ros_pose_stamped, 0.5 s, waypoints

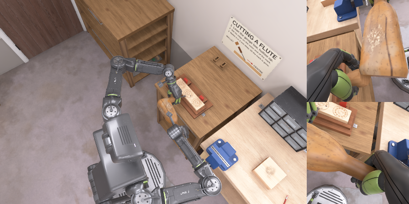R 350 62 994, -30 16 -94, 95 0 -30, 0, tips 13 49 119, 21 42 122, 6 35 117, -11 44 118, -27 46 108. L 408 278 974, -32 -2 -95, -48 87 14, 28, tips -5 -26 121, 23 -66 124, 6 -72 126, -10 -43 56, -22 -41 51. Base. Camera 107 -254 2278, 14 39 -91, 93 -37 -2
right_pose: {position: {x: 0.3497, y: 0.0622, z: 0.9940}, orientation: {x: -0.705, y: -0.688, z: 0.052, w: 0.161}}
right_gripper: {position: 0.0000}
right_thumb: {thumb_x: 0.0130, thumb_y: 0.0492, thumb_z: 0.1190}
right_index: {index_x: 0.0205, index_y: 0.0418, index_z: 0.1219}
right_middle: {middle_x: 0.0055, middle_y: 0.0352, middle_z: 0.1171}
right_ring: {ring_x: -0.0108, ring_y: 0.0440, ring_z: 0.1182}
right_little: {little_x: -0.0270, little_y: 0.0464, little_z: 0.1084}
left_pose: {position: {x: 0.4084, y: 0.2779, z: 0.9744}, orientation: {x: 0.258, y: -0.952, z: -0.031, w: 0.160}}
left_gripper: {position: 0.0275}
left_thumb: {thumb_x: -0.0050, thumb_y: -0.0263, thumb_z: 0.1207}
left_index: {index_x: 0.0229, index_y: -0.0660, index_z: 0.1244}
left_middle: {middle_x: 0.0058, middle_y: -0.0717, middle_z: 0.1255}
left_ring: {ring_x: -0.0100, ring_y: -0.0431, ring_z: 0.0557}
left_little: {little_x: -0.0218, little_y: -0.0413, little_z: 0.0510}
base: {forward: 0.0000, left: 0.0000, turn_left: 0.000}

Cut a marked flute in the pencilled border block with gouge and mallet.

right_pose: {position: {x: 0.2837, y: 0.0486, z: 1.0318}, orientation: {x: -0.625, y: -0.753, z: 0.045, w: 0.201}}
right_thumb: {thumb_x: 0.0232, thumb_y: 0.0780, thumb_z: 0.1020}
right_index: {index_x: 0.0162, index_y: 0.0128, index_z: 0.1011}
right_middle: {middle_x: 0.0055, middle_y: 0.0350, middle_z: 0.1171}
right_ring: {ring_x: -0.0113, ring_y: 0.0435, ring_z: 0.1185}
right_little: {little_x: -0.0265, little_y: 0.0463, little_z: 0.1083}
left_pose: {position: {x: 0.4063, y: 0.2752, z: 0.9772}, orientation: {x: 0.257, y: -0.952, z: -0.030, w: 0.161}}
left_gripper: {position: 0.0087}
left_thumb: {thumb_x: 0.0185, thumb_y: -0.0744, thumb_z: 0.0973}
left_index: {index_x: 0.0204, index_y: -0.0440, index_z: 0.1156}
left_middle: {middle_x: 0.0050, middle_y: -0.0438, middle_z: 0.1125}
left_ring: {ring_x: -0.0101, ring_y: -0.0433, ring_z: 0.0553}
left_little: {little_x: -0.0211, little_y: -0.0404, little_z: 0.0518}
base: {forward: 0.0000, left: 0.0001, turn_left: 0.000}
